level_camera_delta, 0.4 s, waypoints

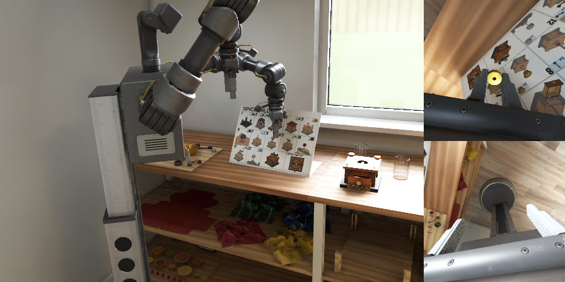R 48 287 1357, 0 100 0, 12 0 -99, 110. L 260 575 1712, 0 100 0, 0 0 100, 23. Base. Camera 755, -2 33 95, 100 6 0

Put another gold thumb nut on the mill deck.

R499500499500500500500 L499499499500500500477 B569493383
